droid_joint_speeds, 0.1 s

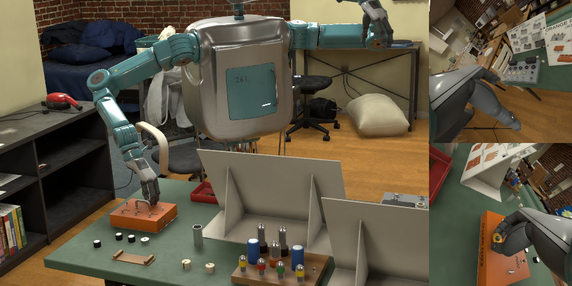R joints -48 59 23 109 65 -31 -9, 299 -475 61, 0 0 -100, 98 17 0, 19, tips 14 30 124, 24 65 126, 6 64 125. L joints 82 58 -29 119 76 -115 45, 415 315 492, 0 0 -100, -100 0 0, 96, tips 15 12 123, 21 -106 124, 4 -106 125. Torso joints 388. Base. Camera 1996 -953 807, -88 37 -31, 41 91 -6

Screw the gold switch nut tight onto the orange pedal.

[-0.26, 0.14, 0.20, -0.01, 0.49, 0.12, -0.49, 0.78, 0.000, 0.000, 0.000, -0.001, 0.012, 0.001, 0.000, 0.013, 0.003, 0.00, 0.00, 0.00, 0.01, 0.00, 0.00, 0.00, 0.00, 0.000, 0.000, 0.000, 0.000, 0.000, 0.000, 0.000, 0.000, 0.000, 0.000, 0.000, 0.000, 0.00]
